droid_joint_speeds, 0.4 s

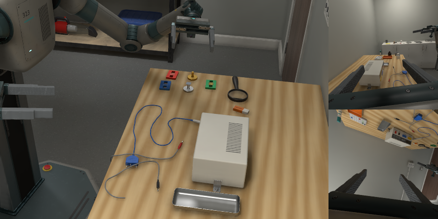R joints 2 34 63 141 -84 83 -13, 425 -423 1168, 88 47 -11, -48 88 -8, 110. L joints 31 33 -3 101 -75 74 -42, 639 193 1075, 29 -95 -13, -95 -30 8, 128. Torso joints 700. Camera 1013 -1263 1824, -26 78 -57, 95 32 2

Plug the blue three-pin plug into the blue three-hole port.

[0.02, 0.07, -0.27, 0.01, -0.07, 0.03, -0.07, 0.52, 0.00, 0.00, 0.00, 0.00, 0.00, 0.00, 0.00, 0.00, 0.000]
